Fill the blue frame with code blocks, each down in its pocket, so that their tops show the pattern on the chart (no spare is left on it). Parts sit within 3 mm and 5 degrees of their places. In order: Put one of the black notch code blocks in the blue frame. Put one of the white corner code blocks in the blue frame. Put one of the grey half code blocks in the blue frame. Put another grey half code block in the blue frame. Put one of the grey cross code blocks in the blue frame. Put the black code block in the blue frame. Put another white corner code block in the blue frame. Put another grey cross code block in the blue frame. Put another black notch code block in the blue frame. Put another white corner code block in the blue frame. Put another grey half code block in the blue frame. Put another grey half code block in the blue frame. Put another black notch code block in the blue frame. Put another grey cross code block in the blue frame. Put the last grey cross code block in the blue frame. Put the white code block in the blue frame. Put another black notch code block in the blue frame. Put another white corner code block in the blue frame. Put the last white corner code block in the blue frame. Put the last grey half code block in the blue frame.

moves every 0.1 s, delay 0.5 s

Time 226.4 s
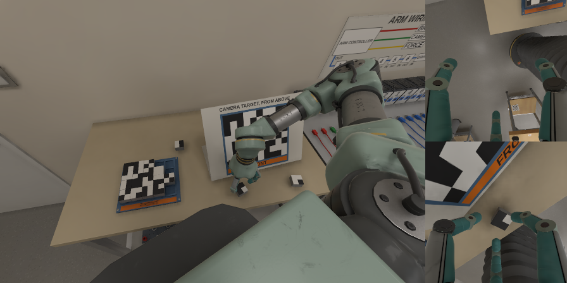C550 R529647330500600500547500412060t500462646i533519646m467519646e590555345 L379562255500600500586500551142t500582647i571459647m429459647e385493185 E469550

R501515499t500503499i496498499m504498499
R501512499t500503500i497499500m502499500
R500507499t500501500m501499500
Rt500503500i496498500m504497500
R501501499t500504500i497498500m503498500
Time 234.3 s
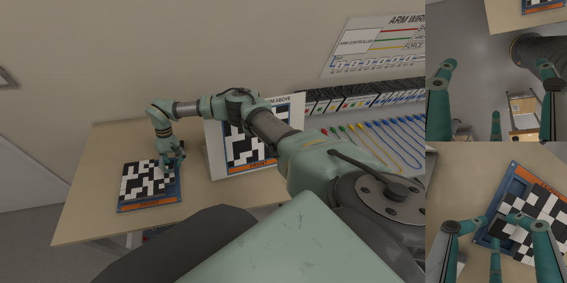C550 R462652349503596472401499485041t500474645i526513646m473513646e527576348 L379562255500600500586500551142t500582647i571459647m429459647e386493185 E469550

Rt500489502i507506501m494505501
Rt500490501i507506501m494505501
Ri506505500m494504500
R502499499i502502500m497502500
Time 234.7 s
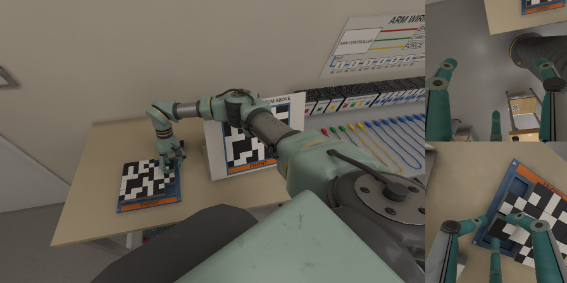C550 R462653350503596472401499485041t500474645i526513646m473513646e526577348 L379562255500600500586500551142t500582647i571459647m429459647e386493185 E469550

Rt500499500m499501500
hold
hold
R502494499
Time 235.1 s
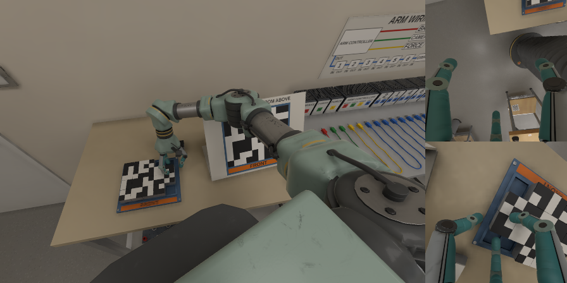C550 R463653350503596472401499485057t500464647i532518647m469518647e526577348 L379562255500600500586500551142t500582647i571459647m429459647e386493185 E469550

R502489499
R501484500
R502482499
R508483495501498501500
R516484489502495502500
R527486483504491503500
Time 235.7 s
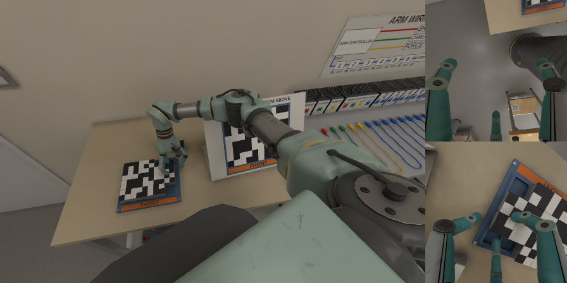C550 R463653350503596472401499485060t500462647i533519647m467519647e527577348 L379562255500600500586500551142t500582647i571459647m429459647e386493185 E469550

R536488478506488504500
R547490473508485504500
R556492471509482505500
R565493472510479505500
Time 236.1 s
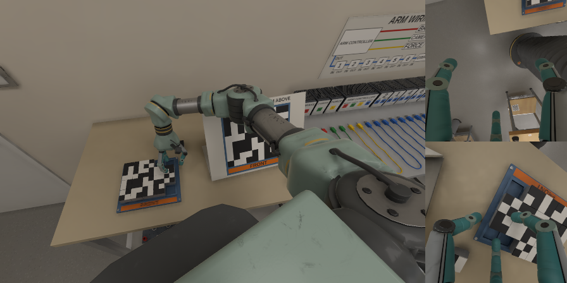C550 R463647349503596472401499485060t500462647i533519647m467519647e528574349 L379562255500600500586500551142t500582647i571459647m429459647e386493185 E469550

R572494475511477504500
R577495480511477503500
R579496486511476502500
R579497492507476502500e573480483
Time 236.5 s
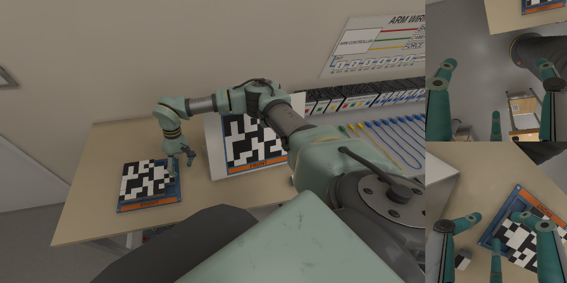C550 R474643343502598479404496472060t500462647i533519647m467519647e542571352 L379562255500600500586500551142t500582647i571459647m429459647e386493185 E469550

R579498497504476501500
R579500501501476500500
R579501504500476500500
R579502505500476499500
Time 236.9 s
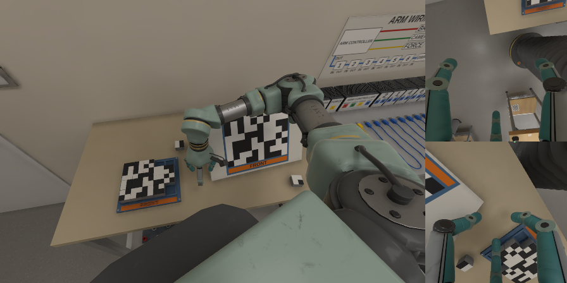C550 R497642334501600493415497448060t500462647i533519647m467519647e564567352 L379562255500600500586500551142t500582647i571459647m429459647e386493185 E469550

R579503507500476499500
R578505507500476499500
R577506508500476500500
R573507507500478500500
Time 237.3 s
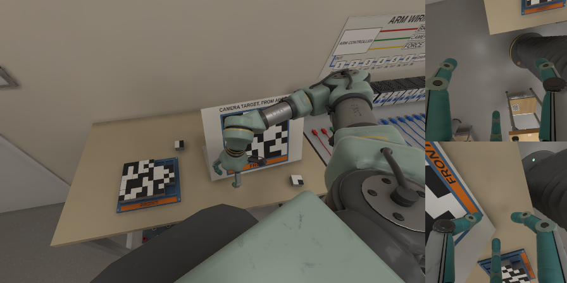C550 R524641333499600501434500425060t500462647i533519647m467519647e591561344 L379562255500600500586500551142t500582647i571459647m429459647e385493185 E469550

R567507506500480500500
R558506505500482499500e523491461
R549505505501485499500e517494468
R538504504501488500500
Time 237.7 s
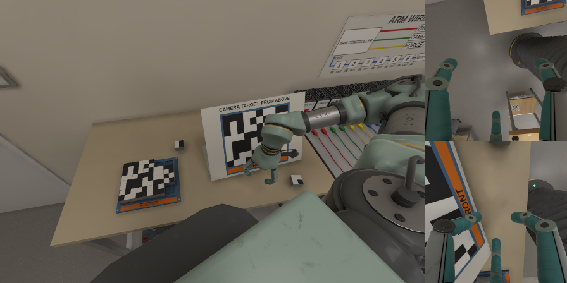C550 R552643335500600500458500409060t500462647i533519647m467519647e615555325 L379562255500600500586500551142t500582647i571459647m429459647e385493185 E469550

R529503503501491500500
R520502501500493500500
R513501500
R507500500
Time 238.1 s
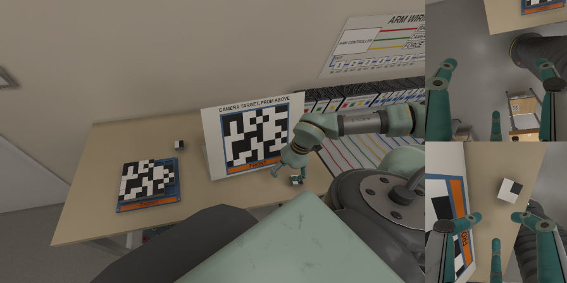C550 R575646338499600500481499402060t500462647i533519647m467519647e628550308 L379562255500600500586500551142t500582647i571459647m429459647e385493186 E469550

R504499499500499500500
R502499499
hold
hold
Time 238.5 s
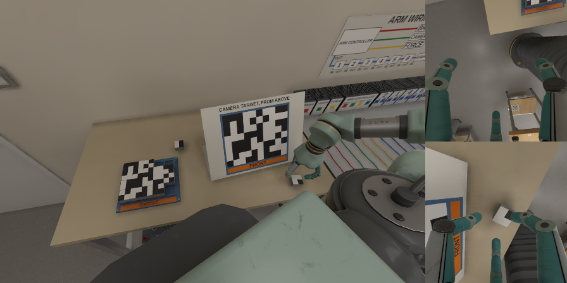C550 R587647339499600500494500400060t500462647i533519647m467519647e631549301 L379562255500600500586500551142t500582647i571459647m429459647e385493186 E469550

hold
hold
hold
R498499498
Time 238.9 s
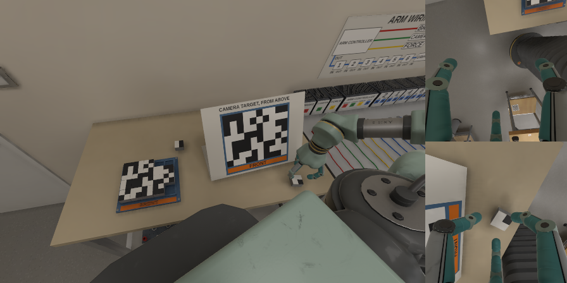C550 R589648339499600500496500400060t500462647i533519647m467519647e632549300 L379562255500600500586500551142t500582647i571459647m429459647e385493186 E469550

hold
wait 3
R500504499
R500510499
R500516500
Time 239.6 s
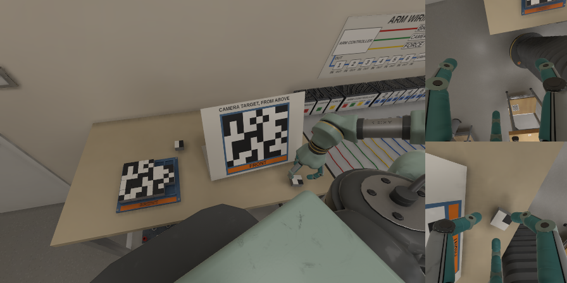C550 R589648339499600500496500400060t500462647i533519647m467519647e632549300 L379562255500600500586500551142t500582647i571459647m429459647e385493186 E469550

R500517500
R500515499t500504499i495497499m505497499
R500511498t500503500i497498500m503498500
R500507499t500501500i500499500m501500500
R500503499t500503499i496497499m504498499
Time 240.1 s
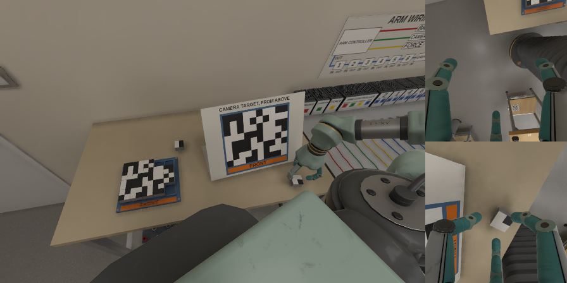C550 R589650339499600500496500400060t500462647i533519647m467519647e631549301 L379562255500600500586500551142t500582647i571459647m429459647e385493186 E469550

Rt500503500i498499500m502499500
R500499498t500504500i496498500m503498500
R500499497t500503501i497498501m503498501
R500498497t500504501i497498501
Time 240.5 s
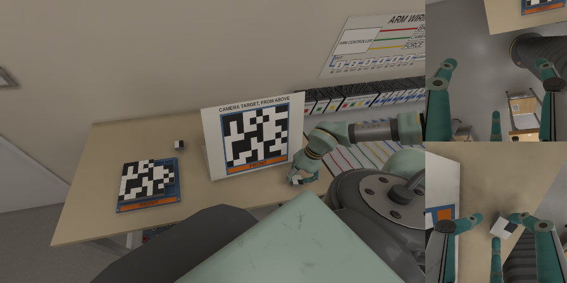C550 R589655339499600500496500400054t500465646i530518646m470518646e630550304 L379562255500600500586500551142t500582647i571459647m429459647e385493186 E469550

R500496497t500504500i499500500m504498500
R500493498t500501499i497499499m503499499
R500484499t500502499i494498498m505497498
R500475499i494497498
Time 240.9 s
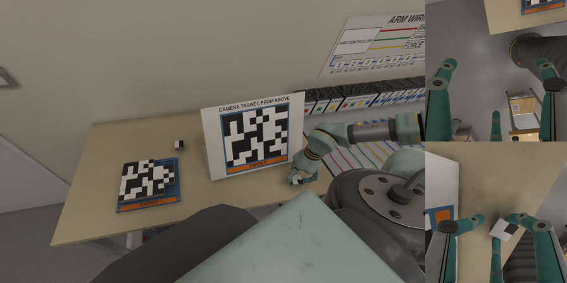C550 R589656339499600500496500400048t500468646i528516646m472516646e629550305 L379562255500600500586500551142t500582647i571459647m429459647e385493186 E469550

R500468499t500503499i492497498m507497498
R500468499i493497498
R500477499e505498490
R500488499500500499500t500501500e503501496
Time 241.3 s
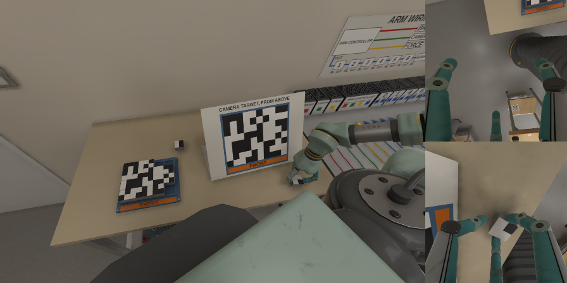C550 R589655338499600500496500400043t500472646i527515647m474515647e630550304 L379562255500600500586500551142t500582647i571459647m429459647e385493186 E469550

hold
hold
hold
R492498500500502500500
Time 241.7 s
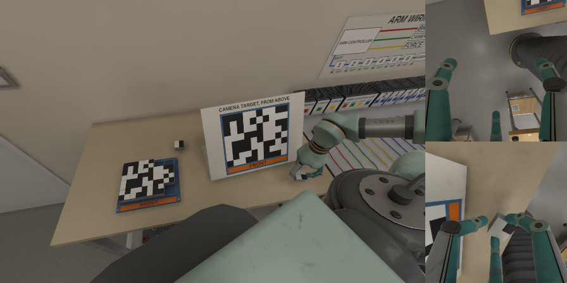C550 R589645339499600500496500400040t500475645i526513646m474513646e632548299 L379562255500600500586500551142t500582647i571459647m429459647e385493186 E469550

R483496500500504500500
R469494501500508500500
R459493501500511500500
R447493499500514500500
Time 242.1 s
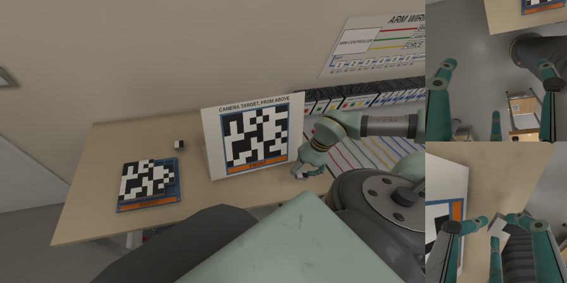C550 R589644339500600500496500400039t500475645i526512646m474512646e633548298 L379562255500600500586500551142t500582647i571459647m429459647e385493186 E469550

R439492496500516500500
R431492492500518500500
R426492489500520500500
R422492486500521500500e445512562
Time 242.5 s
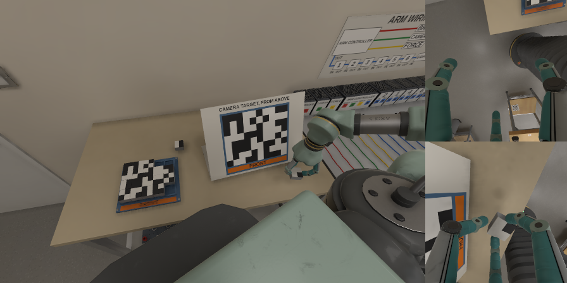C550 R582643339500600500490500401039t500475645i526512646m474512646e631549301 L379562255500600500586500551142t500582647i571459647m429459647e385493186 E469550

R421493485500522501500
R422494486501522501500
R422495487500522500500
R422497490500521500500
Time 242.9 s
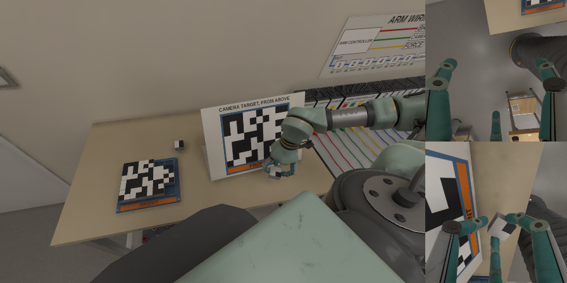C550 R560641338500600500471500404039t500475645i526512646m474512646e623552316 L379562255500600500586500551142t500582647i571459647m429459647e385493186 E469550

R421498494500521500500e417516536
R421499499500521501500e419514527
R421499505499522501500
R423501512496522499500
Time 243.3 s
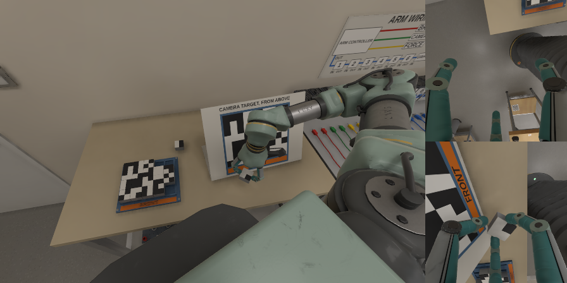C550 R533638334500600500447500415039t500475645i526512646m474512646e603556336 L379562255500600500586500551142t500582647i571459647m429459647e385493185 E469550

R424502519492521498500
R426503526489521497500
R429503531488521497500
R436504534489520496500
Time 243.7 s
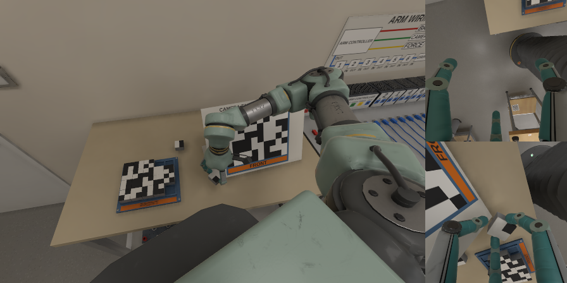C550 R506638333500600500428500431039t500475645i526512646m474512646e575563350 L379562255500600500586500551142t500582647i571459647m429459647e386493185 E469550

R443504535491518496500
R453504532492515496500
R461503529494513497500
R471503524495510497500
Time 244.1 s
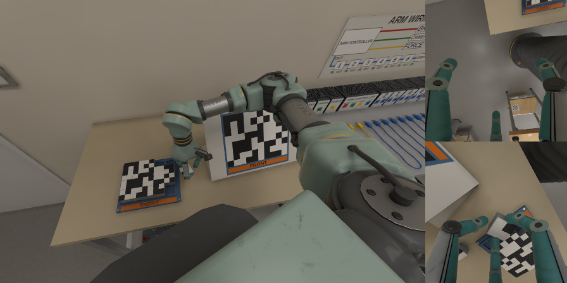C550 R479640340503599490412498452039t500475645i526512646m474512646e549567353 L379562255500600500586500551142t500582647i571459647m429459647e386493185 E469550

R478502519497508498500
R486501513498505498500
R492500508499503499500
R496499505
